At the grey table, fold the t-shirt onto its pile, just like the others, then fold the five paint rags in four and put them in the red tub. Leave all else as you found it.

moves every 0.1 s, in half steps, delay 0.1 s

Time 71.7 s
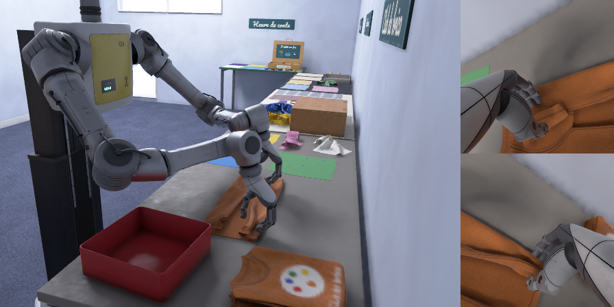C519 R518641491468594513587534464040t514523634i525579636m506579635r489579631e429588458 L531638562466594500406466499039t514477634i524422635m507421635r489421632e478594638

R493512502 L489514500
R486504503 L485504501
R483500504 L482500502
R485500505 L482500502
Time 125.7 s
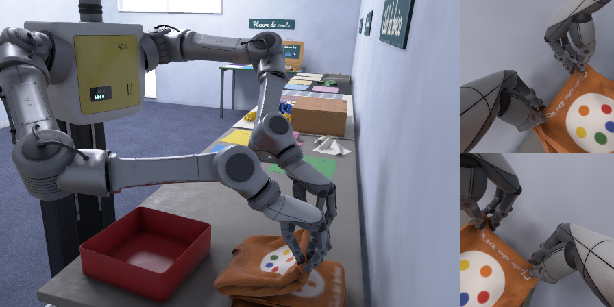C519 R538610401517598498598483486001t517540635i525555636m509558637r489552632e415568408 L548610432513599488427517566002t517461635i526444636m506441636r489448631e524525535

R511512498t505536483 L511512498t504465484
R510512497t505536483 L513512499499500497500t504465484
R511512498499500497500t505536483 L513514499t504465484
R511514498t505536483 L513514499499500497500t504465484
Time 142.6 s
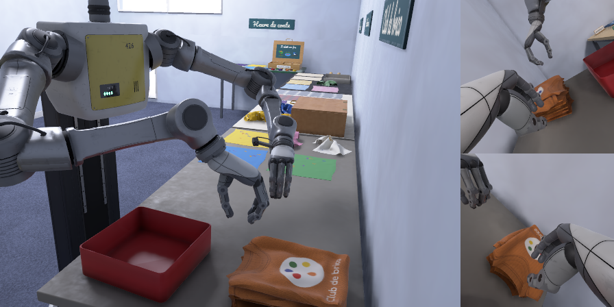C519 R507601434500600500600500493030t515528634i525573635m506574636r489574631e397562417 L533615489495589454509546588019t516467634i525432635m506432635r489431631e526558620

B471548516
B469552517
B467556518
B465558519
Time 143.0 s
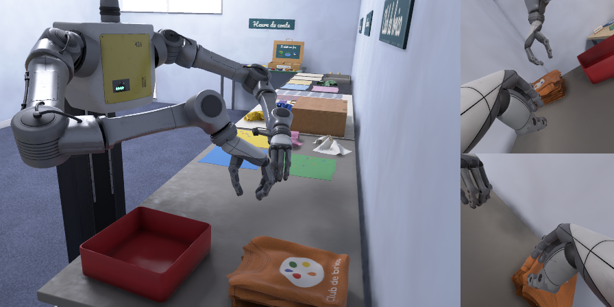C519 R514601465500600500600500498030t515528634i525573635m506574636r489574631e405562443 L537615521497589454504546588019t516467634i525432635m506432635r489431631e524558652

B463560519
B463562520
B462563520
B462563520
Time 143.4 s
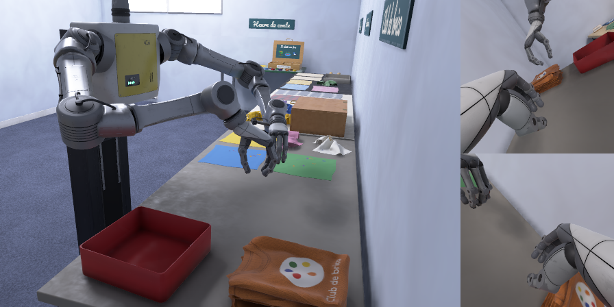C519 R519601498500600500600500503030t515528634i525573635m506574636r489574631e411562467 L539614556500589453500547589019t516467634i525432635m506432635r489431631e520558681

B462562520
L498500499 B463561520
B464560519
B465558518
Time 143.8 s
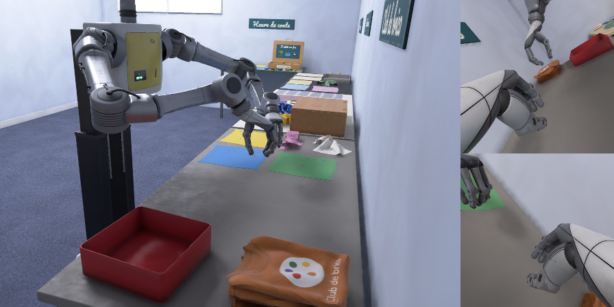C519 R524601538500600500600500509030t515528634i525573635m506574636r489574631e417562500 L540615596502588453495547588019t516467634i525432635m506432635r489431631e513559720

B467555518
B469552517
B471548515
B474544514
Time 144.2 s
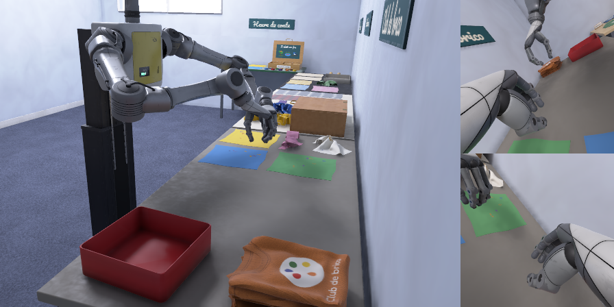C519 R526601577500600500599500515030t515528634i525573635m506574636r489574631e422563536 L539614636505588454489547588019t516467634i525432635m506432635r489431631e504559762

B477539513
B480534511
B483528509
B486523507
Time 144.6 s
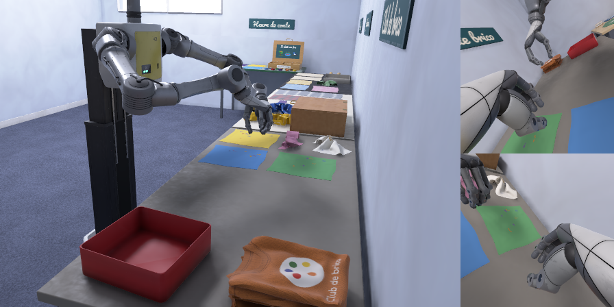C519 R526601601500600500598500518030t515528634i525573635m506574636r489574631e423563555 L537614660507588454486547587019t516467634i525432635m506432635r489431631e498559783

B490517505
B494511503
hold
hold
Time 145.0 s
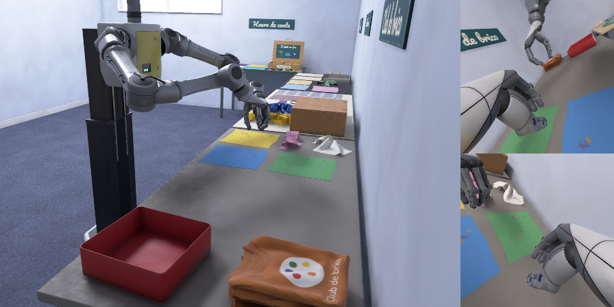C519 R525601610500600500598500520030t515528634i525573635m506574636r489574631e424563561 L535614670507588454485547587019t516467634i525432635m506432635r489431631e495559790

hold
hold
hold
hold
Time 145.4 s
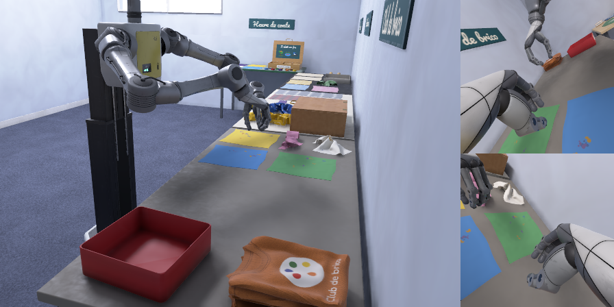C519 R525601610500600500598500520030t515528634i525573635m506574636r489574631e424563561 L535615669507589454485546587019t516467634i525432635m506432635r489431631e495559790

hold
hold
hold
hold
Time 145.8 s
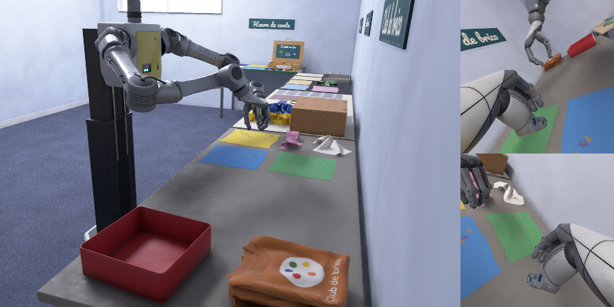C519 R525601610500600500598500520030t515528634i525573635m506574636r489574631e423563561 L535614669507588454485547587019t516467634i525432635m506432635r489431631e495559790

R488514510500506500500t500498500i500502500m500502499r500502500 L489508507503488503500t500501500i500499500m500499500r500499500
R478528519500510500500t499496500i500504500m500504499r500504500 L480516514508476507500t499505500i500496500m500495500r500496500
R473534522501512498500m500503500 L477520517510470508500t499508500i500492500m500492500r500492500
R473532522501512498500 L478518517510470508500t499508500i500492500m500492500r500492500
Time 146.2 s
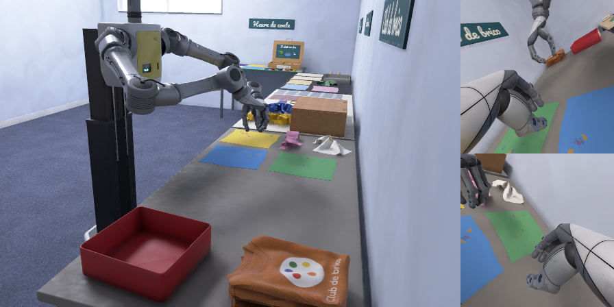C519 R523604612500600500599500516034t515526634i525575635m506576635r489576631e422565561 L534616671509590457476544587022t515469634i525430635m506430635r489429631e495557792

R473536522498512499500 L477518515510470508500r500495500
R473536522498512499500 L477520515510470508500
R474534522500514500500 L479522516510472508500
R474534522500514500500 L478520517512472509500
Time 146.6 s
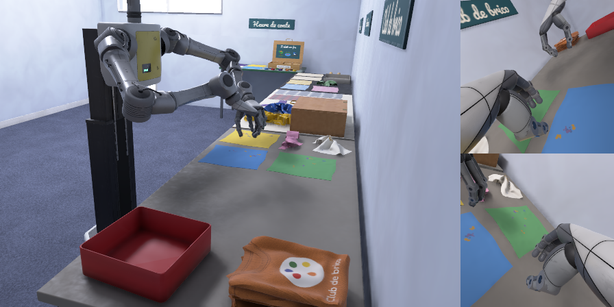C519 R517611617501600500600499505037t514524634i525577635m506578635r489578631e418575564 L529621675512594467452535581038t514476634i525422635m506422635r489422631e496552792

R474534522500512500500 L479520516512470509500
R473534522500512500500 L477520515512470507500e513486482
R473534522500512500500 L477520515511472506500e512490479
R473534520498512499500 L480518514510472508500
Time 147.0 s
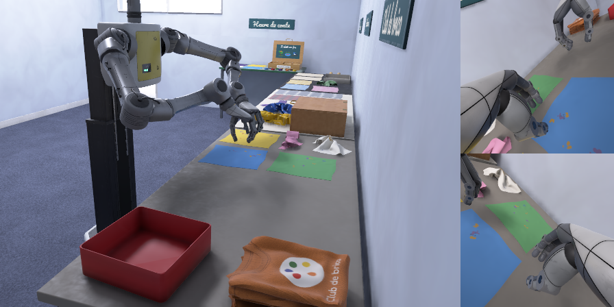C519 R512618621501600500600499496037t514524634i525577635m506578635r489578631e415582568 L525625679512597477433525570038t514476634i525422635m506422635r489422631e498550790

R474534522499512497500 L480520514512470509500
R474534522501512498500 L477522515512470509500
R473534522500512500500 L477520515512472509500
R473534522500512500500 L477520515510472508500
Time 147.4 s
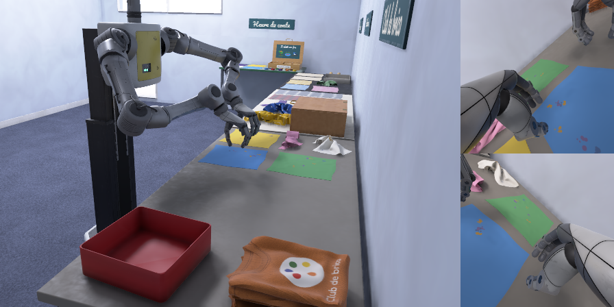C519 R507625625502600500599498488037t514524634i525577635m506578635r489578631e413587571 L521629682510598485420517557038t514476634i525422635m506422635r489422631e499552787

R474534522500512500500 L479520516511470506500
R474534522500512500500e494524521 L480522514512470509500e508512469
R474534522498514499500e494524521 L480520514512470509500e508510467
R475534521498512499500 L481520512510474508500e507510471
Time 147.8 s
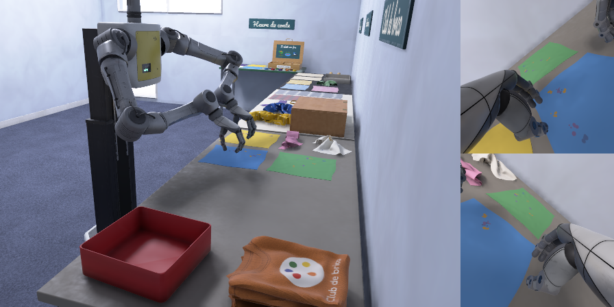C519 R501632630502600500597498477037t514524634i525577635m506578635r489578631e409595577 L516634687505600495407506537038t514476634i525422635m506422635r489422631e500556781

R482532513500506500500 L486524508507484505500
R494530504500502500500 L496528500
R498530499 L500530500
R498530499 L500530500
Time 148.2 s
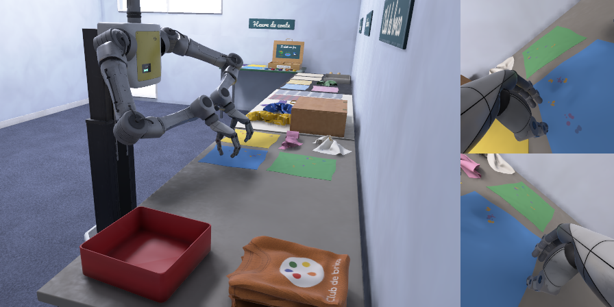C519 R499638632502600499596497473037t514524634i525577635m506578635r489578631e407598580 L514638688502600499404502527038t514476634i525422635m506422635r489422631e500559778

R497530501 L498530499
R497528501 L496528499
R500520500 L497520501
R498514499 L499514502
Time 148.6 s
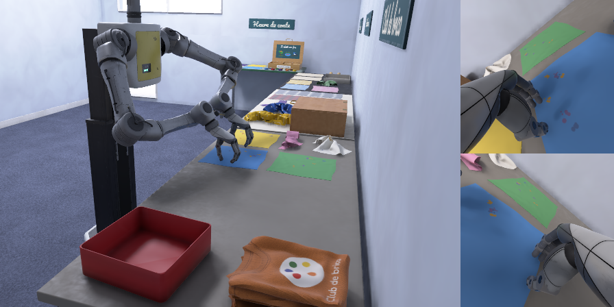C519 R498644632502600499596498473037t514524634i525577635m506578635r489578631e406600581 L514644688502600500404502527038t514476634i525422635m506422635r489422631e499563778

R497510501 L497512501
R497510501 L498510499
R500510500 L498510499
R500510500 L498508499
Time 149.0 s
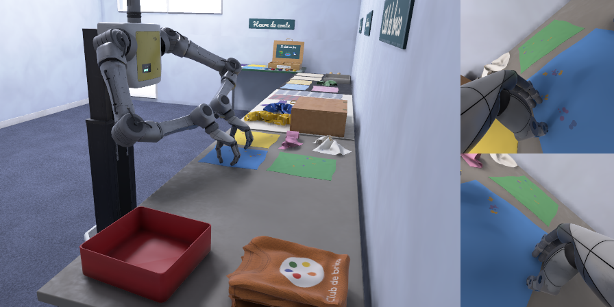C519 R498647632502600499596497473037t514524634i525577635m506578635r489578631e405601582 L514647688502600499404503527038t514476634i525422635m506422635r489422631e498565777

hold
hold
L500506500
Rt500500501
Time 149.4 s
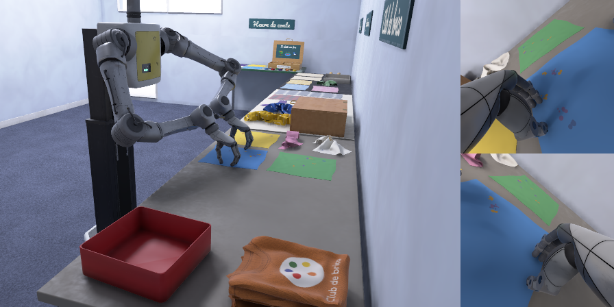C519 R499647632502600499596498473038t514524634i525577635m506578635r489578631e405601582 L514647688502600499404502527038t514476634i525422635m506422635r489422631e498565777

Rt500501501i500498500m500498500r500498500 Lt500497500i500502500m500502500r500502500
Rt501505500i500495500m500495500r500495500 L497504501t501494500i500505500m500505500r500505500
Rt501506500m500495500r500495500 Li500505500r500505500e503494497
R498504499i500495500m500495500r500495500 L500504500t501495500i500505500m500505500r500505500
